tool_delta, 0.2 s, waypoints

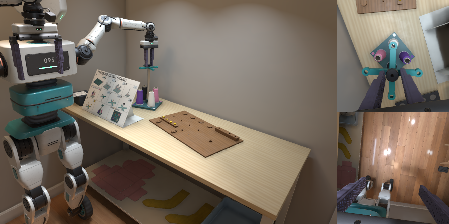R -436 244 861, 0 100 0, -62 0 -78, 128. L -117 386 1764, 0 100 0, -75 0 -66, 36. Base. Camera 701, 2 39 92, 100 -6 0

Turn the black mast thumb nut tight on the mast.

R500500500 L500500500500500553487 B501500500
